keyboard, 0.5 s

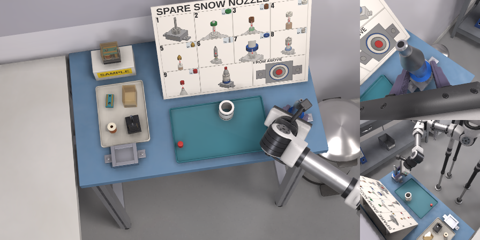R 255 1550 596, 35 73 59, 86 0 -51, 44. Camera 2465, -4 94 35, 100 4 0

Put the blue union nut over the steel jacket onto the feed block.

> a1 e14 z13
